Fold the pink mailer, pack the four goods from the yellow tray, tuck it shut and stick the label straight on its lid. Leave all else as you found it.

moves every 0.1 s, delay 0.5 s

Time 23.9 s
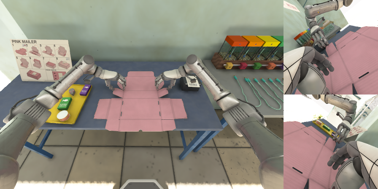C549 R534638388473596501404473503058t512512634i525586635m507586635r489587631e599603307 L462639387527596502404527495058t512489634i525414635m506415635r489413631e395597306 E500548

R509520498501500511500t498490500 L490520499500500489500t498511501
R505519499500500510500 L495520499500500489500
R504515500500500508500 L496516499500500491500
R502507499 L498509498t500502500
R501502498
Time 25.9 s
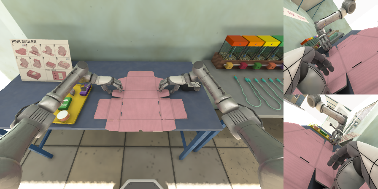C549 R540648388456590501410456502053t513516634i525586635m507586635r489587631e598606305 L457648387544590502410544497054t513484634i525414635m506415635r489413631e398603304 E500548

R475497499500500502500t502525493i499488498m500494499 L527497498t501477494i499512498m500506498
R475503499t500512496i500494499m500497499 L526503498t499493498i500503499m500501499
R477509498t497485504i501504502m500498501r500497500 L523509499t497515504i501495502m500501502r500503500
R478514498t496481506i501506502m500501501r500498500 L521513499t497517505i501495502m500498502r500502500
R483517499t497485504r500497500 L517516499i501496501r500504500
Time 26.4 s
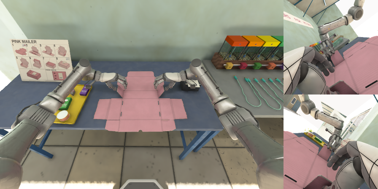C549 R529640387448586501414448502041t514524633i524580635m507583635r489581631e596608305 L467640387552586503414552496041t514476633i525420635m506418635r489419631e399603304 E500548

R487516499t499493501m500498500r500498500 L513517498t499505501i501500500m500502500r500502500
R493511499 L508512498t499503501
Rt499494500i500502500m500500501r500501500 Lt499505500i500498500m501500500r500498500
R501497499t499492500i500506500m500505500r500505500 L500496499t499508500i500494500m500495500r500494500
R502490498t498488500i500509500m500509500r500509500 L498490498t498512499i500491500m500491500r500491500
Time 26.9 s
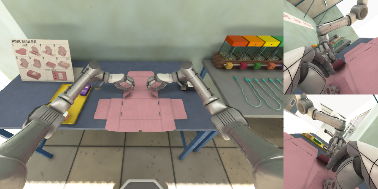C549 R517643387447585501415447502030t515530633i524575635m506578635r489579631e588611306 L480642387553585502415553496032t515471633i524424635m506422635r489421631e406607305 E500548

R503479497500502498500t498488500 L497479497500499502500t498512499i500493500
R504470495500504495500t499491499e518493499 L496470495500497505500e481488500
R504466491499506490500r500502500 L496465492499494509500t499505500
R503467489499508488500t500502500i500501500 L497467489499492512500t500498500
R502472489499508489500t501505500 L499473489499492511500t501495500
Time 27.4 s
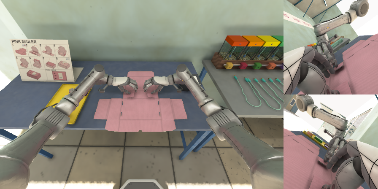C549 R513647387447585501415447502040t514522634i525578635m507578635r489578631e585612306 L484647387553585503415553496040t514478634i525422635m507422635r489421631e409608305 E500548

R501480492499506492500t501506501 L499480492499494508500t501494500
R500490496500503496500 L499489496499497504500
R500496499
R501499499 L500499499500500500500
hold
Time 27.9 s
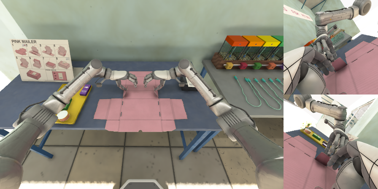C549 R515633385459591504410458510059t512510633i525585635m507585635r489586631e595609304 L482633384542591505410542489059t512490634i525415635m506414635r489414631e398602304 E500548

hold
hold
hold
R499501494499503499500
R499502487499506498500
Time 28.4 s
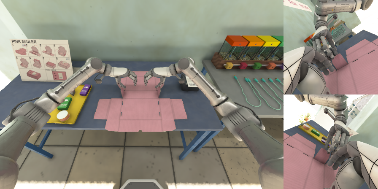C549 R516628383466594506407465516054t513516634i525586635m507586635r489586631e599607304 L481628382534594506408535483053t513484634i525415635m506414635r489414631e394599304 E500548

R498503477499510498500
R497505470499514497500
R497507465499517497500
R496507464499518497500 L500500499500500501500
R496507464499518497500 L502504497500500503500
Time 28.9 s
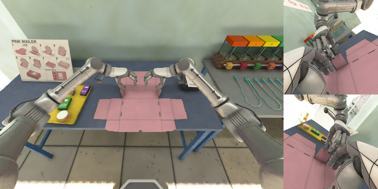C549 R516629381467594506408466519054t513516634i525586635m507586635r489586631e599607303 L481628382534594506408535483053t513484634i525415635m506414635r489414631e394599304 E500548

R496507464499518497500e489530467 L505510494500501505500
R496508465500518499500 L509520490499503510500
R494509465502518501500 L512528486498504514500
R493510466504518502500 L515533483498504516500
R492511466506517503500 L515533482498504516500
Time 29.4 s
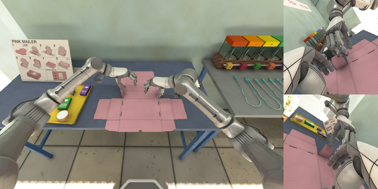C549 R515632366475596513415472544054t513516634i525586635m506586635r489586631e604618290 L481629382533594506407534483053t513484634i525415635m506414635r489414631e394599304 E500548

R492512466507517503500 L512529486499503514500
R492512466507518503500 L508524490499502510500
R491512466506518504500 L504517494500502505500
R491512466506517503500e463513435 L502513497
R492512466506517503500e476505442 L500510499
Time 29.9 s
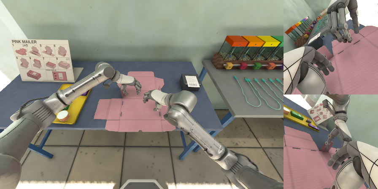C549 R512637348480595523435469569054t513516634i525586635m506586635r489586631e596635268 L486643376512599502402513488053t513484634i525415635m506414635r489414631e398599307 E500548

R493512468506516503500e485500450 L500508500
R494510474505512502500e492498464 L500508500
R495509483504508501500e499497479 L500509500t500499501
R498511492504505501500e505497488 Li499499501
R500513497505503502500e509497490 Lm500499501
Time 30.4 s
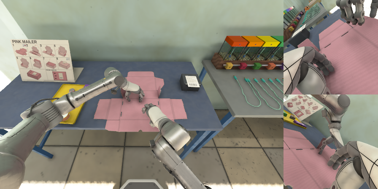C549 R509642331483590540462456582054t513516634i525586635m506586635r489586631e577647233 L489654373500600501400500491053t513485634i525415635m507415635r489414631e404601309 E500548

R501518499508502502500e511497488 Li499498501
R501521501509502502500e506496484 Lm500499501
R501516506507501502500e500498491 Lt500498500
R501507511e498501503 Lt500497500i499497500m500498500
R500495512502500501500e499503510 Li499496500
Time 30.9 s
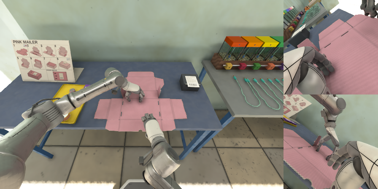C549 R507647323488585551479447583054t513516634i525586635m506586635r489586631e573647217 L489654374500600501400500491053t513485634i525416635m506415635r489414631e405602310 E500548

R500485511503500500500e500503512
R501477511e500503515
R501474514502500500500e499503520
R500473518t501507499e498504526 Li500498501m500499501
R500475521t502511499e497504530 Li501498501m500500501
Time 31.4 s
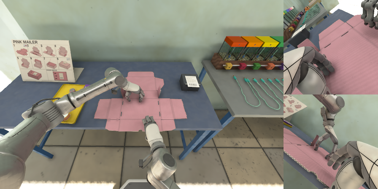C549 R507654326487579560483438577054t513516634i525586635m506586635r489586631e575645212 L489654374500600501400500491053t513485634i525416635m506415635r489414631e405602311 E500548

R500479524t502513499e497503533 Lt500497500m500501500
R500484527t502512500e504501539
R501490529t502513500e511499544 Li502498501
R501495530500500500500t502514500e509498539
R501501530t502514499e502498529
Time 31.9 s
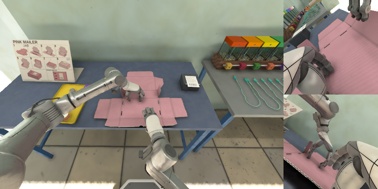C549 R507642333487576563483435575061t512509634i525586635m506586635r489586631e575647221 L489653375500600501400500491055t513485634i524414635m506413636r489414631e405602311 E500548

R501506528e499498522
R500509522t502512499e499498515
R500509517e499499510 Li502498500
R501506509t501506500
Rt500503500
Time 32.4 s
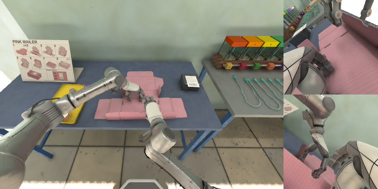C549 R507637347486577563483436575056t513514634i525586635m506586635r489586631e577647240 L489653374501600501400501491053t513484634i524414636m506414635r489414631e405602310 E500548

Rt500502500
Rt500500501
Rt500499500
R503498497497498499500t500498500 Li500501500
R506494489493495498500t500497500 Lt500499500
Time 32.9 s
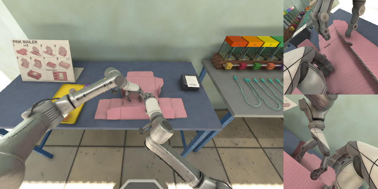C549 R507640355486577563484436575047t514522634i525586635m506586635r489586631e577647247 L489654374501600501400501491054t513483634i526413636m506414635r489414631e405602310 E500548

R510494480490493497500t499496501
R515496474488492496500t499496501
R519501472487492496500t499496500e536489504 Li499501500
R523506474488493496500e539487500 Lt500498501
R530509481491493497500 Li499502500
R535510488492494497500
R538509493494495497500
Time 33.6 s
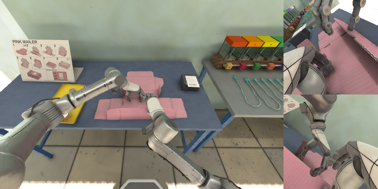C549 R509638350485582555478443579050t513519634i525586635m506586635r489586631e583645249 L489654374500600501400500491054t513484634i526413635m506415635r489414631e405602310 E500548

R539506497495496498500t500501500 Lm501499500
R533503500496497499500
R525501501497499499500 Lt500498500
R513499500 Li499502501
R504499500
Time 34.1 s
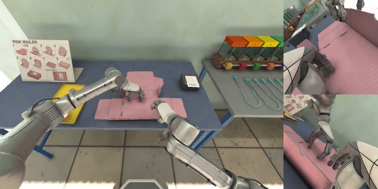C549 R522641338484591537464460584054t513515634i525586635m506586635r489586631e603638248 L489654374500600501400500491054t513484634i525414635m506415635r489414631e405602310 E500548

hold
Lt501497499m499500500
Li499502500
hold
R499501500
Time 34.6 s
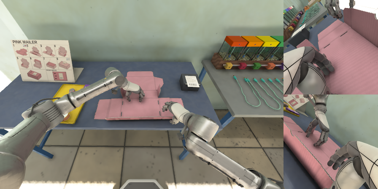C549 R537643337485594531460465585053t513516634i525586635m506586635r489586631e618628245 L488654374500600501400500491054t513485635i525414635m507414635r489414631e405602310 E500548

R499501501
Lt501496500
hold
R500500500 Lt501495500
hold
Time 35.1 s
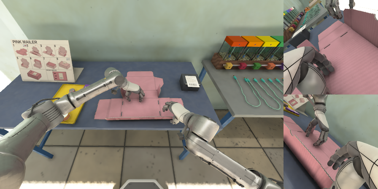C549 R537643337485594531460465585053t513516634i525586635m506586635r489586631e619628245 L489654374501600501400501492055t513485634i525414636m506414635r489414631e405602310 E500548

R501499504499499499500
R502497511498497498500
R501495520496495498500 Li499502499
R498493528494494497500e511477548
R492493532492493496500 Lt501495500
R484494531491492495500 Lt501495501
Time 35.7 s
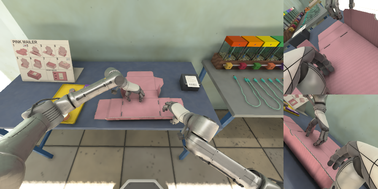C549 R537643338485594531460466585053t513516634i525586635m506586635r489586631e619628245 L489654374501600501400501492054t513485634i525414636m506414635r489414631e405602310 E500548

R476496526491491494500 Lt501494501
R470498520491491494500 Li499502501
R466502511491491493500 Li500502501m500500501
R464505502491491493500t500503500
R465507493491492493500
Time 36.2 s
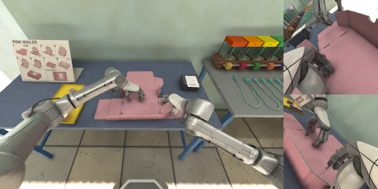C549 R536641350488597520450477583055t513514634i525586635m506586635r489586631e622620264 L488654374500600501400500492054t513485634i525414635m506414635r489414631e405602310 E500548

R468510485492492492500t501503500
R473512482493493493500 Lm500501500
R479512482494495494500t500502500
R487509486495497496500 Lt501495499
R494504492 Li500502500
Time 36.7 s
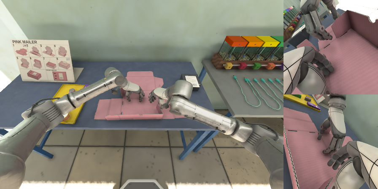C549 R520642356499600501435498576055t513515634i525586635m506586635r489586631e612612290 L489654374500600501400500491054t513484635i524415635m506414635r489414631e405602310 E500548

R501498500500498501500
R508493504501497502500
R518486508503495503500
R527481510504492505500t500499499
R532480507505490507500
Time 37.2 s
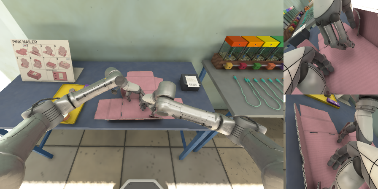C549 R509648347510599491428514568052t513517634i525586635m506586635r489586631e601612299 L489654374500600501400500491054t513484634i524414636m506414635r489414631e405602310 E500548

R534481501505488508500t500498500
R531483497505486508500 Lt501494500i501502500
R527484496504485508500
R524486501503484508500 Lm500501500
R524489510502483508500
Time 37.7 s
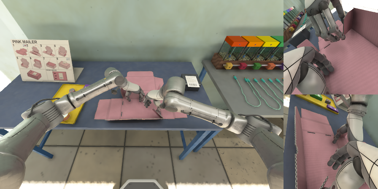C549 R518641350505600496421506561052t513518634i525586635m506586635r489586631e609608297 L489654374501600501400501491054t513484634i525414635m506414635r489414631e405602309 E500548

R525492517502484508500
R527495520502485508500
R529501519502486507500
R532509516501488507500
R534517514500491507500
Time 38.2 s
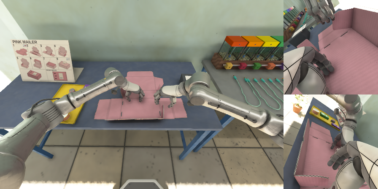C549 R532633351490599504408489538054t513516634i525586635m506586635r489586631e628596288 L488654374500600501400501491054t513484634i525414635m507414635r489414631e404602310 E500548

R535521513500492506500
R534522512501492505500
R532524511501493505500
R526523508500495504500 Lm500501501
R517520505500497502500
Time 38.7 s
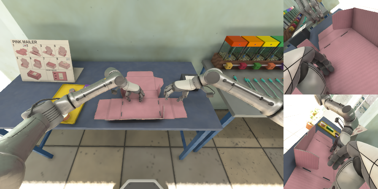C549 R547634360475597503404475513054t513516634i525586635m506586635r489586631e634587287 L488654374500600501400500491054t513484634i525414635m507414635r489414631e404602309 E500548

R509514502
Lt501493501i500501501
hold
L498509498499500500500t501493500
R499500500 Li500501500
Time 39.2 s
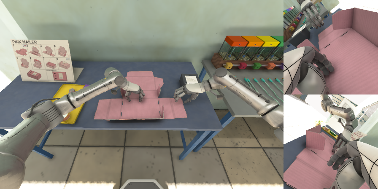C549 R563646365465594501406465502054t513516634i525586635m506586635r489586631e630594287 L488654374500600501400500491053t513485634i525415635m507415635r489414631e404602309 E500548

hold
R498502499
R497507499 Lm499500500
R495509500
R492507500
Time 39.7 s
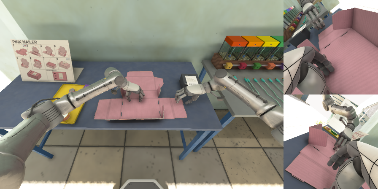C549 R565648366465594501406465501054t513516634i525586635m506586635r489586631e629595287 L488653374500600501400500491053t513484635i525415636m507414636r489414631e404602310 E500548

R489503500 Lt501494499
R487501499
R488500499
R491498499 Li500501499m500500499
R493495499t501504500
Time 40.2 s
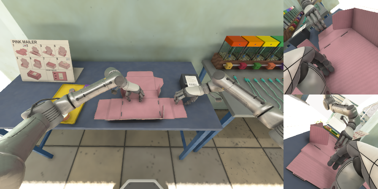C549 R563651366465594501406465501054t513516634i525586635m506586635r489586631e628596287 L488654374500600501400500491053t513484634i525415636m506414636r489414631e404602309 E500548

R494489499500499500500t501507500 Lm501500500
R492484499500499498500t502509500 Li500501500
R490482500500500496500t502511500e503487507
R487481500500500494500t502514500 Li500501501
R484483500500500492500t503516499 Lm500499501
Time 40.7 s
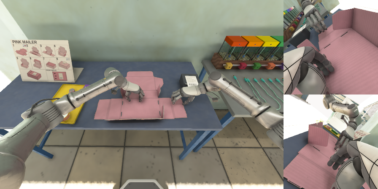C549 R559651366466594501406466501060t512510634i525586635m506586635r489586631e627597288 L488654374500600501400500491053t513484634i525414635m506415635r489414631e404602309 E500548

R481485499500499491500t503518499
R479487499500499489500t503519499
R478490499500499489500t503520499
R477492499500500490500t503520498
R487494498t503520498
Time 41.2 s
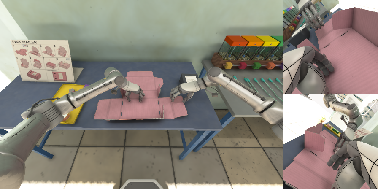C549 R556643366474597501403474501062t511507634i525586635m506586635r489586631e629592290 L488654374500600501400500491053t513484634i525414635m507415635r489414631e404602310 E500548

R506495497500499503500t503519498
R522499494500499510500t502509499i500504500m500505500r500504500 Lm500499501
R530502492500500515500t498488501i500508500m500508500r500508500 Lt501496501
R531507489500500516500t496478501i500510500m500510500r500510500
R528513487500500516500t497480501
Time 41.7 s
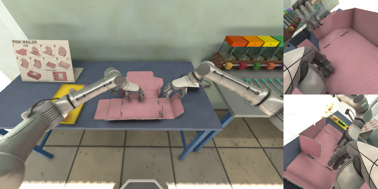C549 R548636366494600501400494501055t513515634i525586635m506586635r489586631e627585297 L488654374501600501400501491053t513483634i525414635m506415635r489414631e404602309 E500548

R520518489499500514500
R509522494499500511500 Lt501497500i499501500
R502522497500500507500
R499520498500500505500e494512499 Lm500498500
R500513499500500503500e495507501
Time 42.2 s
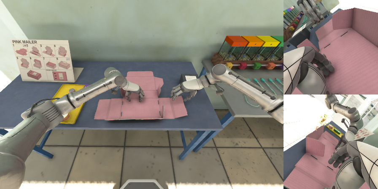C549 R559638361473596501404473500065t512513634i525595635m507594635r489595631e633587288 L488653374500600501400500491052t513483634i525414636m507415635r489414631e404602309 E500548

R499506499
R499501499
Lt500497499
hold
Lt500498499
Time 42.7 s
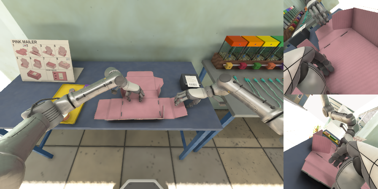C549 R563648359458591501409458501074t511506634i525596635m507596635r489597631e633596281 L488653374500600501400500491052t513483634i525414635m506415635r489414631e404601310 E500548

hold
R499499500 Li500501501
hold
R499499500 Lt500497501
hold
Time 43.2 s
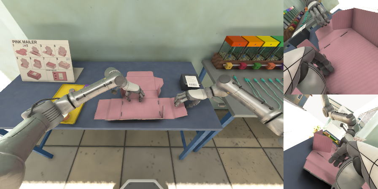C549 R563649359457590501410457500074t511506634i525596635m507596635r489597631e632597281 L488654374500600501400501491053t513484634i525415635m506414635r489414631e404602309 E500548

Lm500501500
R499499500500500501500
R497499500500500504500
R495498500500500508500 Li500500499
R492497499500500512500
R488498499500500513500
R480499499500500509500 Lt500498500
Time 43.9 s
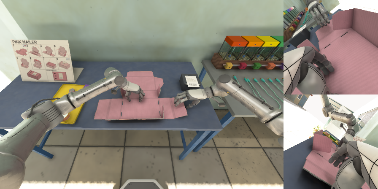C549 R563649359457590501410457500074t511506634i525596635m507596635r489597631e632597281 L488654374501600501400501491053t513484634i525415636m506413635r489414631e404602309 E500548

R473499499
R471499499 Li500500501
R472497499e494502506
R478490500500501501500e498498506 L498509498i500500501
R483482500500500502500
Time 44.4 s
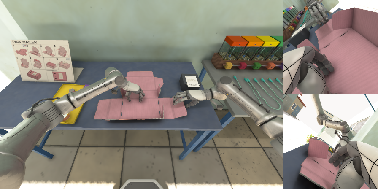C549 R558647359442582501418442500074t511506634i525596635m507596635r489597631e629602280 L488654374500600501400500491053t513484634i525415635m506414635r489414631e404602310 E500548

R486477499500500504500
R486476499500500505500 Lt500498500i501499500
R483477499500500506500t501505500
R480478499500500507500t501506500 Lt500498500
R477480499500500507500t501507500
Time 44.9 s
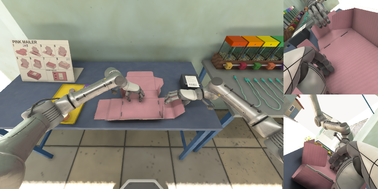C549 R545645358440580501420440501076t511504634i525596635m507596635r489597631e626604282 L488654374500600501400500491053t513484634i525415635m506414635r489414631e404602309 E500548

R476483499500500507500t501506501
R474486499500500508500 Lt500499500
R475489499500500507500e489508506 Li500499501
R482493499500500504500
Lm500501501
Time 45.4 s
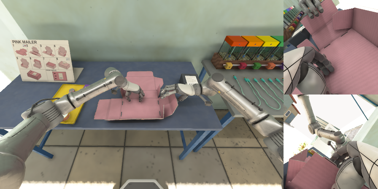C549 R537632358433575501425433501077t511504633i525596635m507596635r489597631e626604283 L488654374500600501400500491053t513484634i525415635m507414635r489414631e404602310 E500548

R509502500500500497500 Li500498500
R524504500500501493500
R533501499500502491500
R536496496500504491500t500499500e525478488
R534491493499507491500e528474484
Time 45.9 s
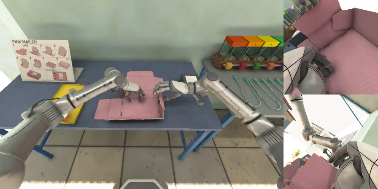C549 R526626358427568501432427501073t511507634i525596635m507596635r489597631e622607285 L489653374501600501400501491053t513484634i525415636m506414635r489414631e404602309 E500548

R530488491498509490500t500498499e528471481 Lt500499500
R521488490498511488500e527466482
R513488488497513487500t500498500e526460485 Lm500500499
R509488487497514487500 Lm500499500
R507489487497514487500 Li500497500m500499500
